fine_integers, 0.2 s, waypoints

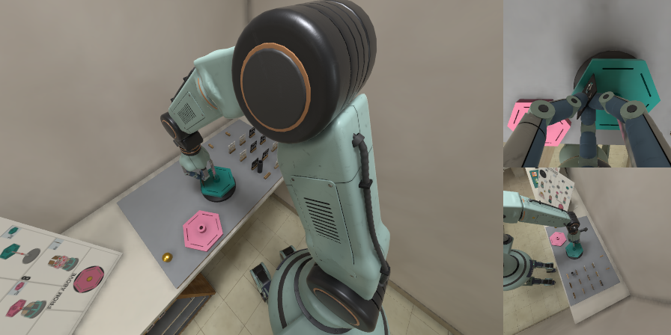R 434 183 972, 4 4 -100, -16 -99 -5, 0, tips 0 -8 147, 7 5 146, -6 5 146. Base. Camera 38 176 1498, 52 -27 -81, -46 -89 0
43432,18330,97193,-30841,2563,-502,30,0,-755,14688,669,543,14598,-630,539,14630,0,0,0

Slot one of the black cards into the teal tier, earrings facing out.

43460,18488,96546,-30842,2564,-501,0,0,55,14214,-1,8,14167,133,-52,14176,-3,4,0
